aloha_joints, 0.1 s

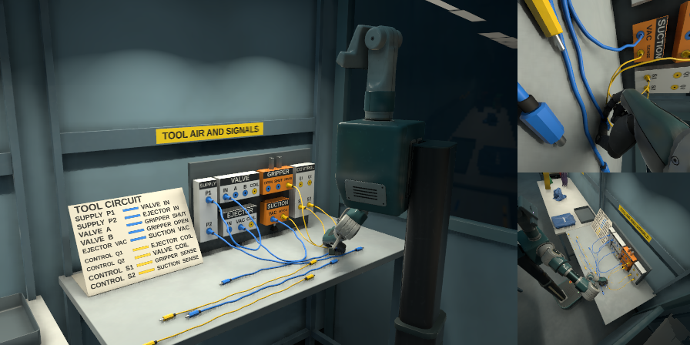R joints 35 71 -98 109 -11 -75 85, 347 -434 1, -5 -63 -77, 99 -15 5, 2, tips 17 34 105, 20 59 107, 6 44 72, -10 40 63, -21 39 57. Torso joints 852. Base. Camera -340 1050 661, 58 -79 -21, -81 -59 1
[0.619, 1.245, -1.707, 1.897, -0.194, -1.315, 1.484, 0.02, 0.017, 0.034, 0.105, 0.020, 0.059, 0.107, 0.006, 0.044, 0.072, -0.010, 0.040, 0.063, -0.021, 0.039, 0.057, 0.852, 0.000, 0.000, 0.000]

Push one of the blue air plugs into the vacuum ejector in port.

[0.629, 1.273, -1.699, 1.938, -0.188, -1.319, 1.460, 0.00, 0.018, 0.042, 0.101, 0.020, 0.050, 0.102, 0.006, 0.044, 0.069, -0.010, 0.040, 0.060, -0.020, 0.039, 0.055, 0.852, 0.000, 0.000, 0.000]
